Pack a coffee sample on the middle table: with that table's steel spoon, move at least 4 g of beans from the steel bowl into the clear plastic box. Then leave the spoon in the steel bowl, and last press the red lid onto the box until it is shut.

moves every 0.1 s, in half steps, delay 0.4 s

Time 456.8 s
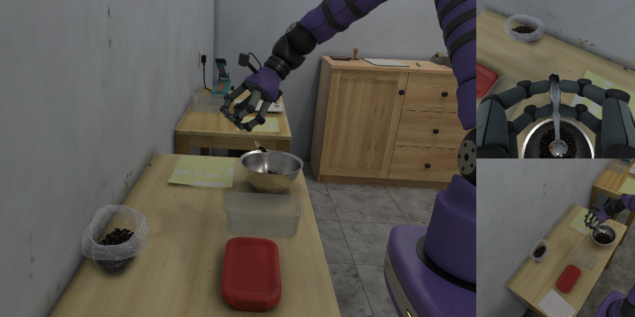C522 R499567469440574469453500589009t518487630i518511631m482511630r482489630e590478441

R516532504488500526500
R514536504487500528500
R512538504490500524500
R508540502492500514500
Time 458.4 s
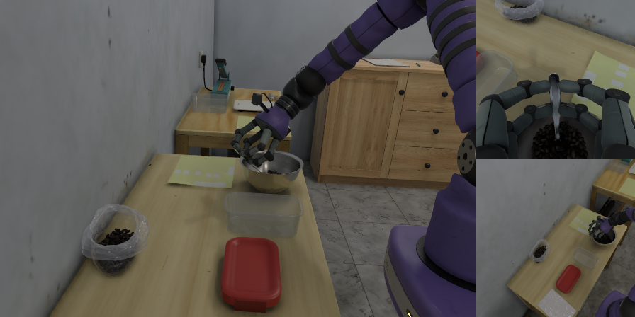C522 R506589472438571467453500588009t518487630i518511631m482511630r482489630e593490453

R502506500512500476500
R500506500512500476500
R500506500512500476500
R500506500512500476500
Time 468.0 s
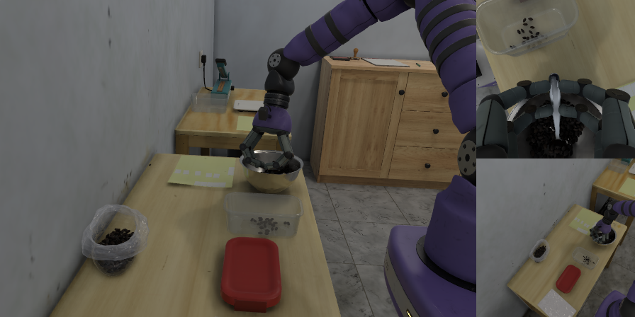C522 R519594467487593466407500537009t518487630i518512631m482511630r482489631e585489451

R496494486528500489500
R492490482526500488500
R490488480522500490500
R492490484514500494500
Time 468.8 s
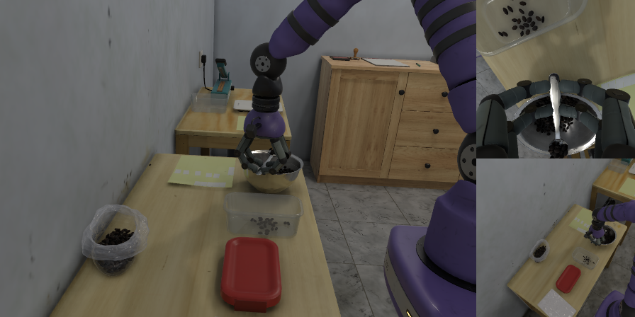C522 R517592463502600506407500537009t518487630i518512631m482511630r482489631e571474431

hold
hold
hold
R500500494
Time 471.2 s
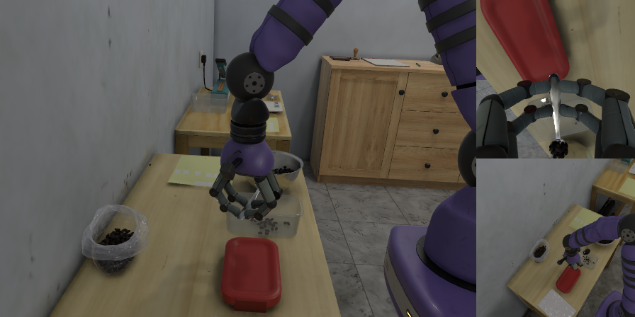C522 R507592410502600505407500538007t518487630i518511630m482511630r482489630e561467409

R504490510466500515500
R506488512466500513500
R506486514464500515500e560542587
R506484514464500515500e564550587
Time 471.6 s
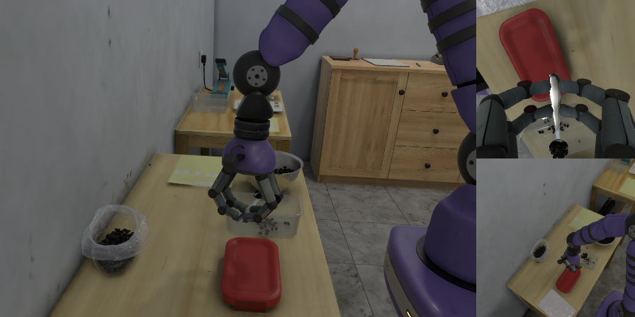C522 R507591406495599486407501538007t518487630i518511630m482511630r482489630e566468417

R506480516466500515500e563554579
R508478516466500513500
R508478516466500513500
R508480516466500513500
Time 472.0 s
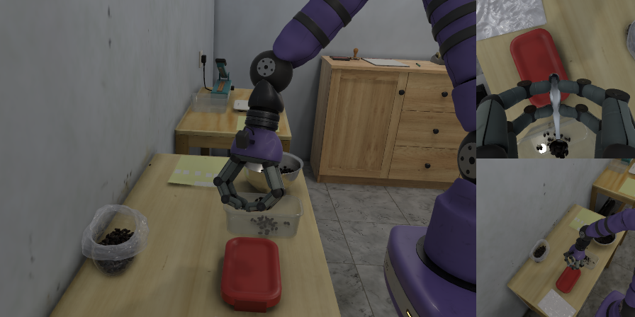C522 R507588408484591461407500538007t518487630i518511630m482511630r482489630e578474434

R508478516468500513500
R506480516472500511500
R504484512478500510500
R504490508486500506500
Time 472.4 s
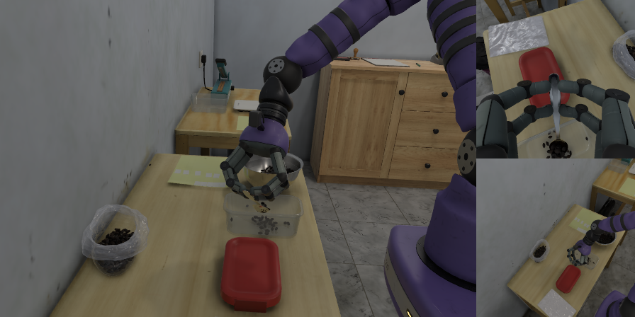C522 R508583411475575439407500538007t518487630i518511630m482511630r482489630e591486450

R504492504492500504500
R500496502496500502500
hold
hold
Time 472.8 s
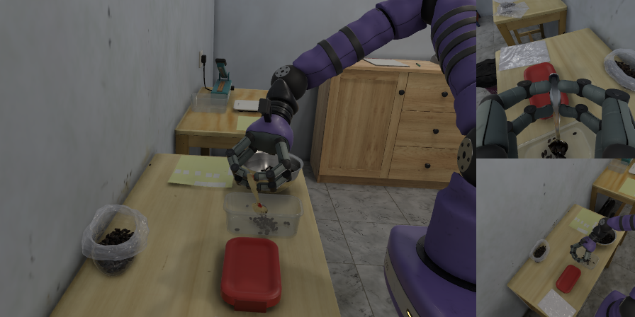C522 R510578414470558425407500538007t518487630i518511630m482511630r482489630e600498459

hold
hold
hold
hold
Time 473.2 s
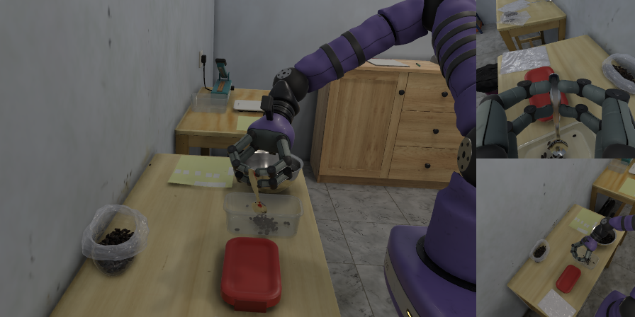C522 R510577414468555422407500538007t518487630i518511630m482511630r482489630e601500460

hold
hold
hold
R502484500500498500500
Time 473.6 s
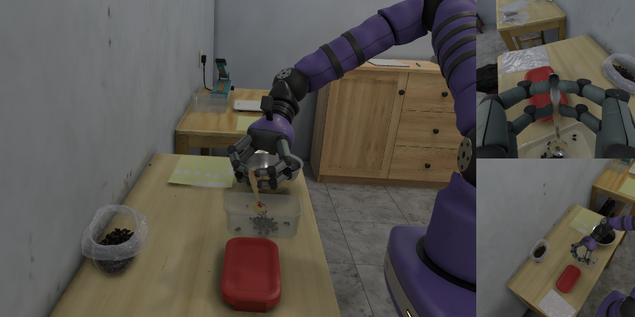C522 R510577414468555422407500538007t518487630i518511630m482511630r482489630e601500460

R506466506500494500500
R510446518502490500500
R513432534502488500500e508476482
R519434552502484498500e506488490
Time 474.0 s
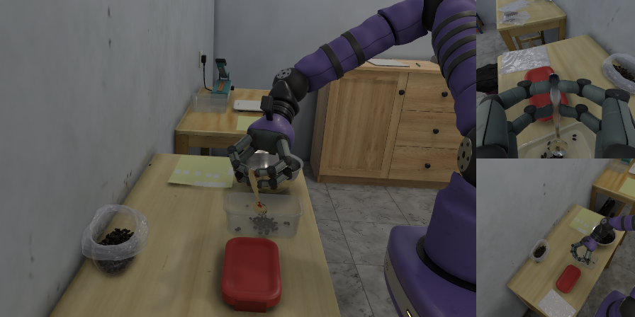C522 R510577414469555422407500538007t518487630i518511630m482511630r482489630e601500460

R523444572500482498500e498500500
R524464584500484500500e492514512
R526482591500484500500e488528520
R528502595500482500500
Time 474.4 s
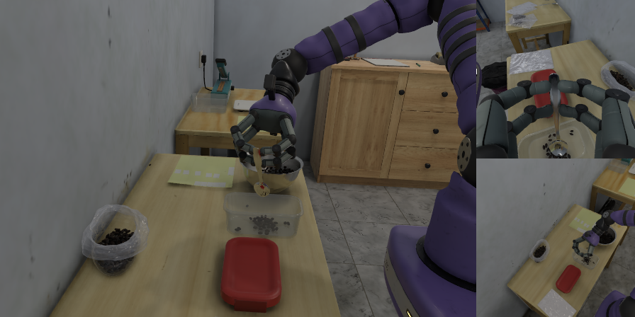C522 R512564420475556421405500530007t518487630i518511630m482511630r482489630e603495456

R526518591498482500500
R522538580498484500500
R519556566498486500500
R513570544496488500500
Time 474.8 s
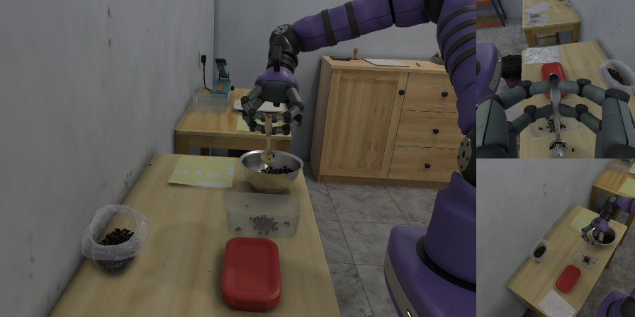C522 R518557436484556419402500520007t518487630i518511630m482511630r482489630e602498458

R510576524496492500500
R504566510496496500500e492552520
R502554502
R500544502506500500500
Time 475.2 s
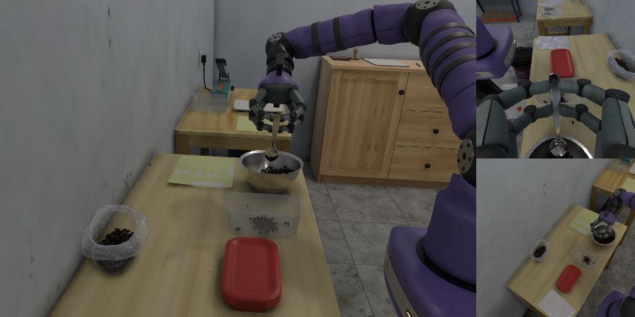C522 R523565454494555417400500508007t518487630i518511630m482511630r482489630e596509465

R500538502512500500500t500501500i500496498r500505497
R500530506518500498500
R500526510524500498500
R500520514526500498500
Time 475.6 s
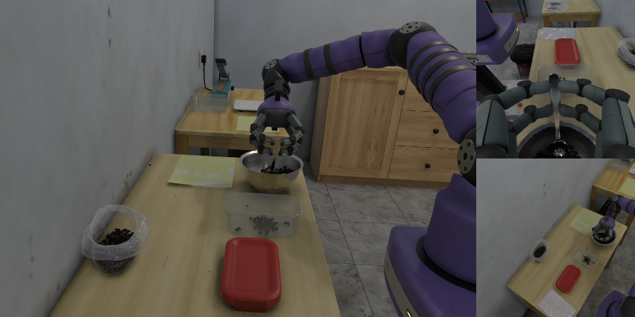C522 R524579458497552415400500504007t518487630i518511630m482511630r482489630e593521469

R502516518526500498500
R502512520528500499500
R502510518528500499500
R502508514526500498500
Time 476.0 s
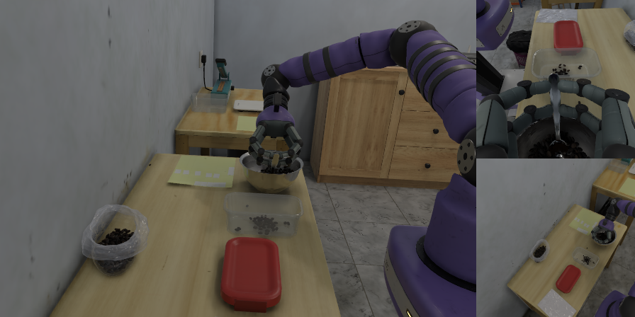C522 R524587459497563422400500504007t518487630i518511630m482511630r482489630e593519468

R500508508526500498500e506466484
R500508504528500499500e508464482
R500508502528500499500
R500506500526500498500
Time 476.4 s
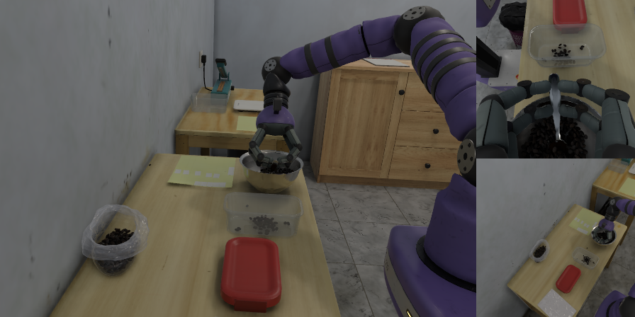C522 R524590464498577437400500504007t518487630i518511630m482511630r482489630e593511466

R500506500526500500500
R502504500528500501500
R502502498528500499500
R500500496528500499500
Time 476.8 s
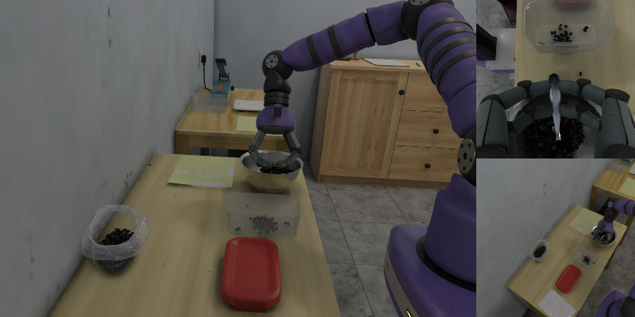C522 R524593465499589454400500504007t518487630i518511630m482511630r482489630e594504462

R498498494528500499500
R498496490530500499500
R500494486530500499500
R500492480528500499500
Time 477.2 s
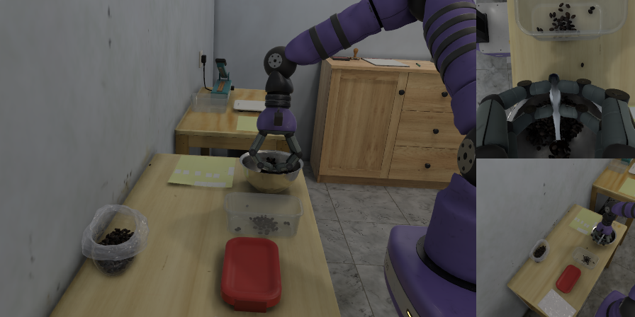C522 R525594466499596473400500504007t518487630i518511630m482511630r482489630e593494456

R498490478524500498500e481460456
R498490482516500498500
R500490488508500500500
R500494494504500500500
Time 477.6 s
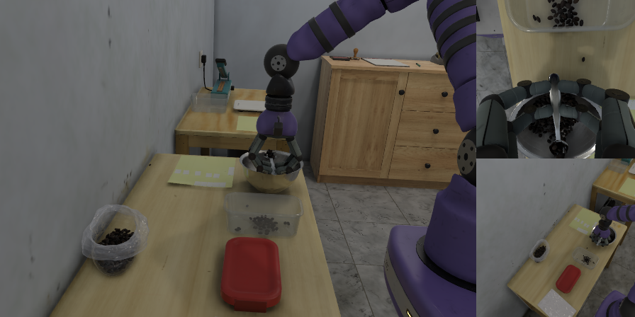C522 R524594464500600495400500503007t518487630i518511630m482511630r482489630e589483447

hold
hold
hold
hold
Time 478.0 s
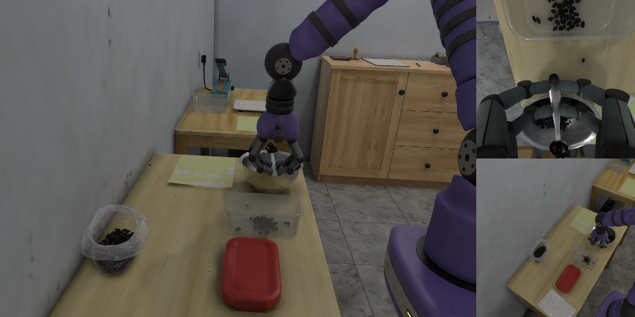C522 R524592461500600508400500503007t518487630i518511630m482511630r482489630e586476439

hold
R500500492
R498500484
R495498472
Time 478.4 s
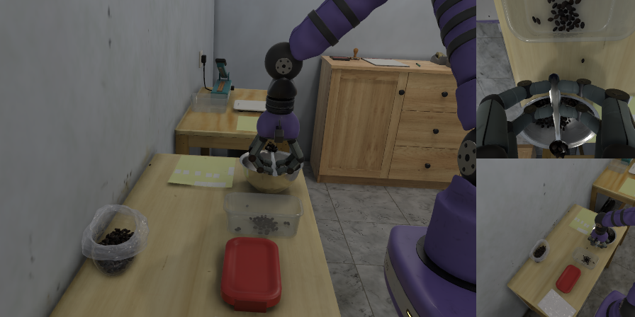C522 R524592461500600509400500503007t518487630i518511630m482511630r482489630e586476439

R495498460
R493500446
R489500436
R489500430e482484474
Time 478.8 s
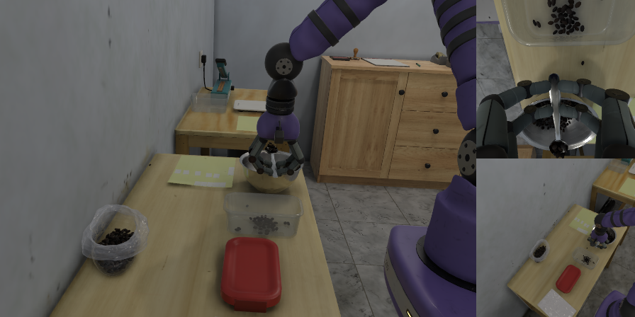C522 R524592459500600509400500503007t518487630i518511630m482511630r482489630e586476438

R489498426e482486474
R489498426e481486472
R489500426e479486472
R489500428e477488472
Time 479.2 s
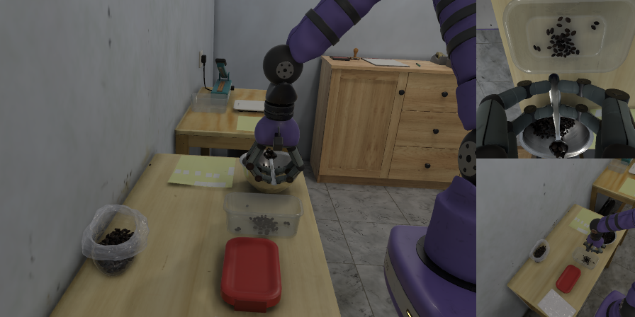C522 R522592448501600509400500503007t518487630i518511630m482511630r482489630e582472433

R489500428e477490472
R489500426e476492474
R489498428e476494476
R491498434496500500500
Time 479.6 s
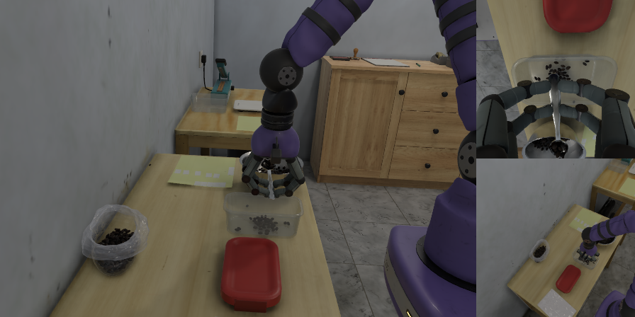C522 R520592431501600509400500503007t518487630i518511630m482511630r482489630e578469426

R491500444490500500500
R493498458484500502500
R497496472478500502500
R498496488472500501500i500495497
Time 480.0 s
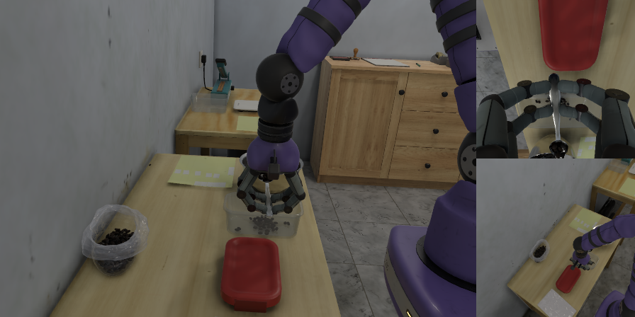C522 R518592415501600509400500503007t518487630i518511630m482511630r482489630e572467420

R498494500466500501500
R500492508462500501500
R502490512462500501500e548558591
R502488514464500503500e548564585
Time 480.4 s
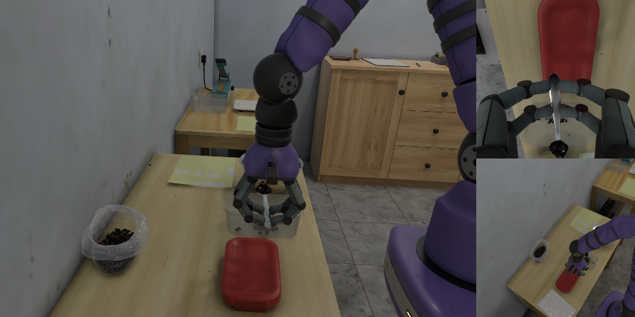C522 R517591405500600498400500504007t518487630i518511630m482511630r482489630e572468422

R500486514464500503500
R500484514462500501500
R502482516462500501500
R502480516462500501500
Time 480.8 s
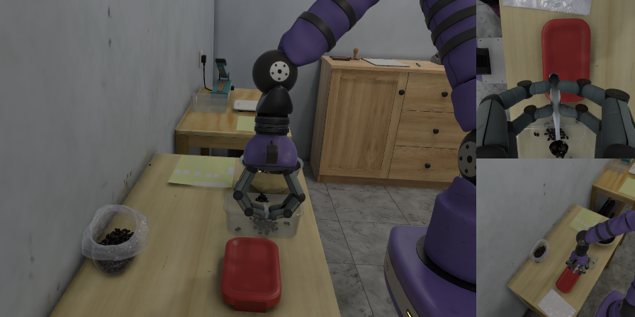C522 R517589405499595468400500504007t518487630i518511630m482511630r482489630e583482444

R502478518464500501500
R500478518464500501500
R502478518466500501500
R502480516470500501500e517560528
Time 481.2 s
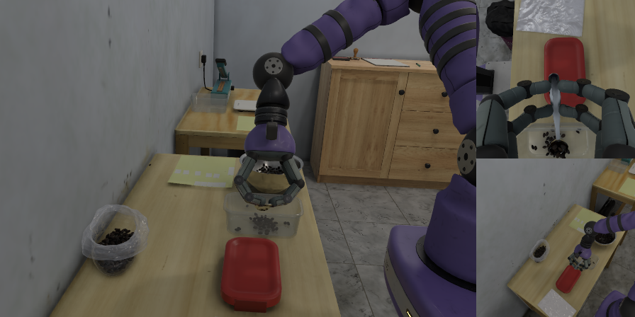C522 R517585408498584445400500504007t518487630i518511630m482511630r482489630e590493455

R500484512476500502500
R500488508484500500500
R500494504490500500500
R500496502
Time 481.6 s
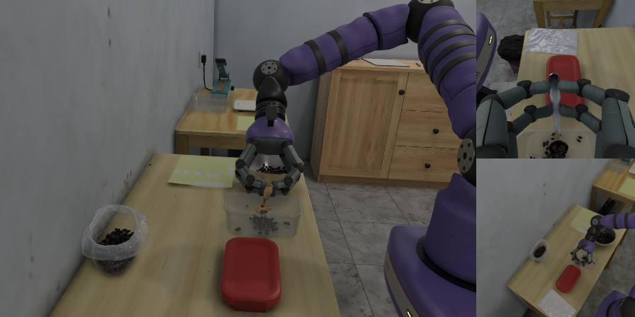C522 R517580411497566425400500504007t518487630i518511630m482511630r482489630e595507464

hold
hold
hold
hold
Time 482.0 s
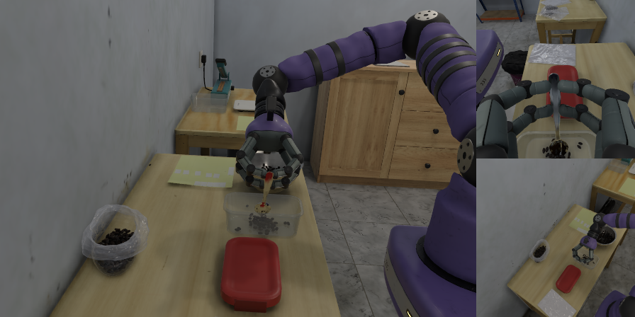C522 R517577413497555416400500504007t518487630i518511630m482511630r482489630e597515467

hold
hold
hold
R502486502502498500500
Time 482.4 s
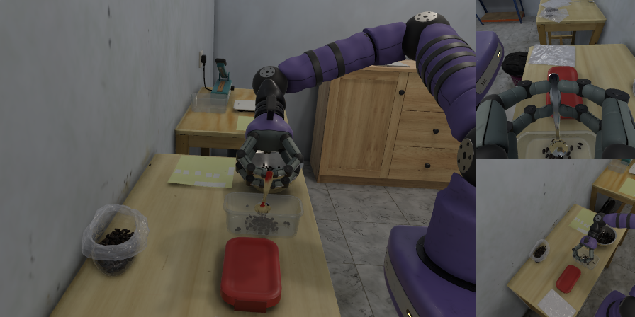C522 R517577413497554416400500504007t518487630i518511630m482511630r482489630e597515467

R506470506504496500500
R510450516508492500500
R515436532510488502500
R519440552510486502500e508472486
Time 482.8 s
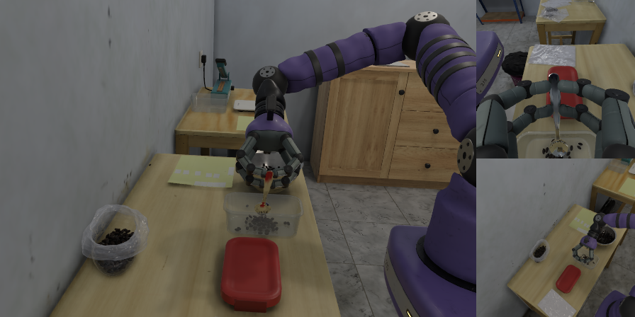C522 R517577413497554416400500504007t518487630i518511630m482511630r482489630e597515467

R523452570510486502500e504488494
R522470580510484500500
R524484584508484500500
R524500588508486500500
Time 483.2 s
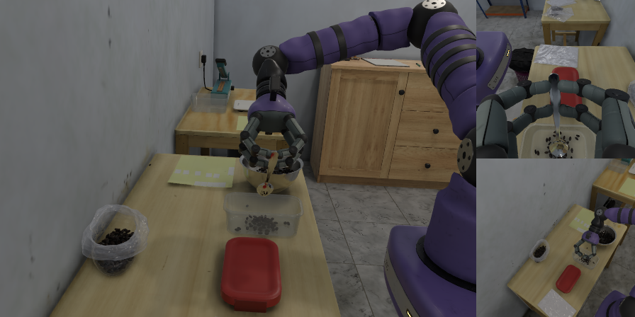C522 R519567417501559419400499498007t518487630i518511630m482511630r482489630e598508464

R524510588510486500500
R522524584510484500500e484528514
R522538580508484500500
R521552568508486500500
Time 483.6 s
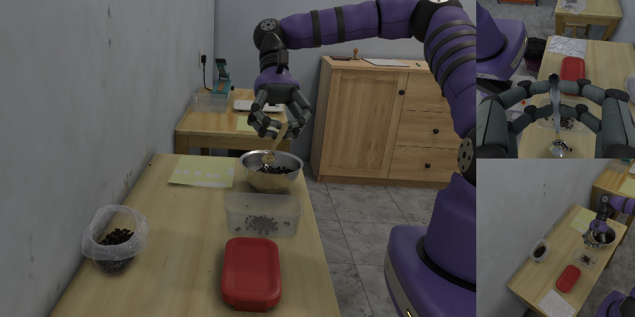C522 R524560434509565424401498487007t518487630i518511630m482511630r482489630e598506463

R515562550508488500500
R509570530508490500500
R506572514510494500500e500530510
R502564504508498502500e506526508
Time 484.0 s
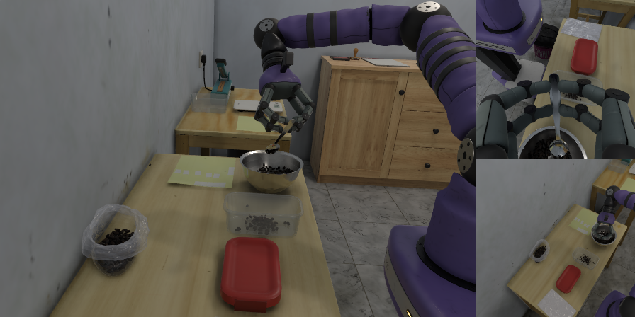C522 R530566455517570431403499475007t518487630i518511630m482511630r482489630e595513466

R500554500506500502500e506520506
R500540500506500502500e504514504
R500528500e504510502
R500516500504500500500e502506502
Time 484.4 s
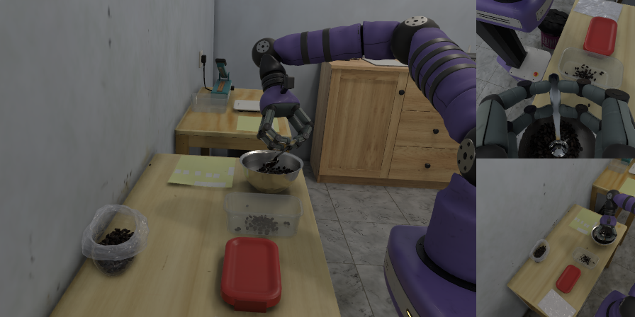C522 R532579461521573436405500469007t518487630i518511630m482511630r482489630e594518468

R500510498e500504502
Re502500500
hold
hold
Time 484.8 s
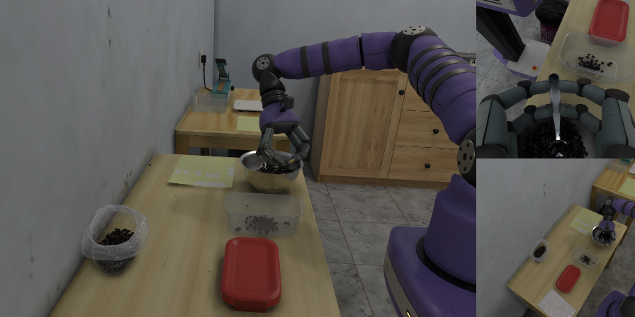C522 R532589462520576438405500469007t518487630i518511630m482511630r482489630e594522470

hold
hold
Ri500496497r500504498
Rt500501500i500498499m500499500r500501499
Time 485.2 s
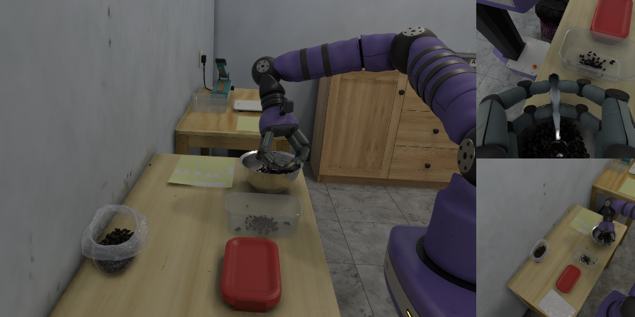C522 R532590461520577439405501469007t518487630i518511630m482511630r482489630e594523470

Rt500499500i500501500m500501500r500499500
hold
Rt500498500i500502500m500502500r500498500
Rt500497500i500503500m500503500r500497500
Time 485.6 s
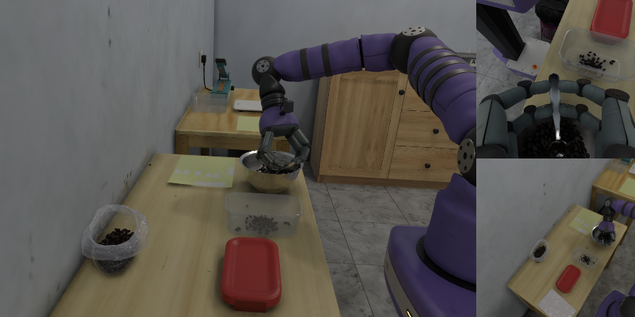C522 R532590461520577439405501469007t518487630i518511630m482511630r482489630e594523470

Rt500494500i500507500m500506500r500494500
Ri500507500m500506500r500494500
Rm500505500
Rm500503501r500497501
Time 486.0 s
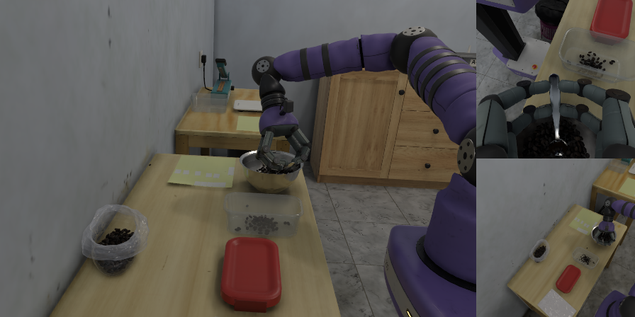C522 R532590461520577439405501469009t518486630i518512630m482512630r482488630e594523470

Rt500499501
hold
Ri500501500
hold
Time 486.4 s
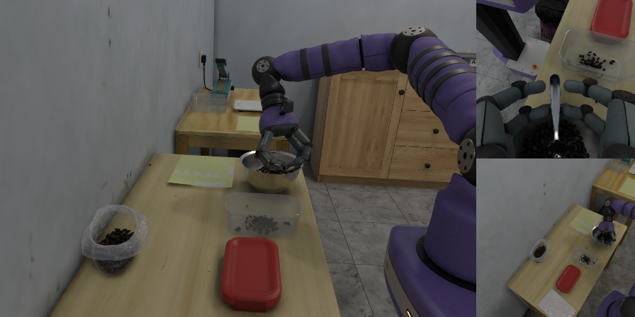C522 R532590461520577439405500469022t518481630i518519630m482519630r482481630e594523470

hold
hold
hold
hold
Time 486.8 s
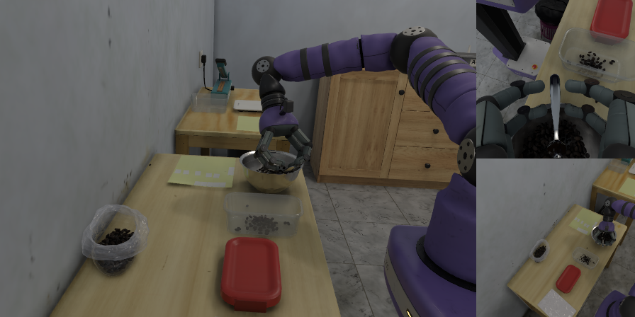C522 R532590461520577439405500469024t518480631i518519630m482519631r482480631e594523470

R500496504t500499500i500501500m500502500r500498500
R498490508t500493500i500507500m500507500r500493500
R496476510t500488501i500512501m500513500r500487500
R492462510502500502500t500486506i500517508m500517508r500483508
